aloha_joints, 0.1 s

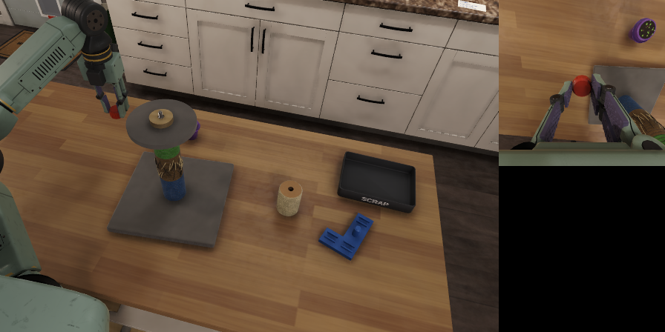R joints -49 111 74 72 74 109 -31, 783 98 184, 3 -1 -100, 3 -100 1, 32. Torso joints 618. Base. Camera 82 -333 806, 67 7 -74, 14 -99 4
[-0.861, 1.930, 1.286, 1.261, 1.299, 1.909, -0.536, 0.27, 0.618, 0.000, 0.000, 0.000]

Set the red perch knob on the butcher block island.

[-0.873, 1.855, 1.343, 1.279, 1.358, 1.849, -0.341, 0.23, 0.618, 0.000, 0.000, 0.000]
